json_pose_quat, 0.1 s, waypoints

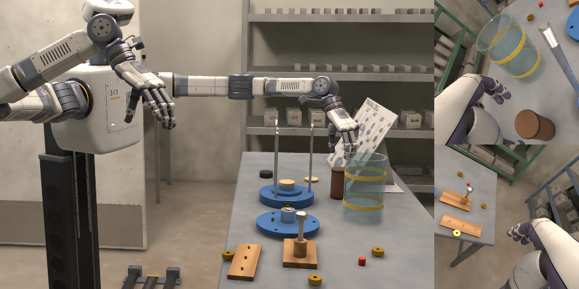R 496 -379 346, 0 0 -100, 100 0 0, 96, tips 15 -12 123, 21 106 124, 4 106 125, -13 107 122, -28 104 102. L 763 300 155, 3 4 -100, -79 61 0, 66, tips 15 -6 124, 24 -87 126, 7 -87 125, -10 -40 66, -21 -39 59. Base. Camera 1198 -1391 577, -45 86 -23, 89 46 0
{"right": {"position": [0.496, -0.379, 0.346], "rotation": [0.000, -0.707, -0.707, 0.000], "gripper": 0.096, "thumb": [0.015, -0.012, 0.123], "index": [0.021, 0.106, 0.124], "middle": [0.004, 0.106, 0.125], "ring": [-0.013, 0.107, 0.122], "little": [-0.028, 0.104, 0.102]}, "left": {"position": [0.763, 0.300, 0.155], "rotation": [0.023, -0.442, 0.897, 0.013], "gripper": 0.066, "thumb": [0.015, -0.006, 0.124], "index": [0.024, -0.087, 0.126], "middle": [0.007, -0.087, 0.125], "ring": [-0.010, -0.040, 0.066], "little": [-0.021, -0.039, 0.059]}, "base": [0.000, 0.000, 0.000]}

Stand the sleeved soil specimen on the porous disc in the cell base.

{"right": {"position": [0.496, -0.380, 0.346]}, "left": {"position": [0.763, 0.299, 0.156], "rotation": [0.023, -0.441, 0.897, 0.013], "ring": [-0.010, -0.040, 0.065], "little": [-0.022, -0.039, 0.059]}}
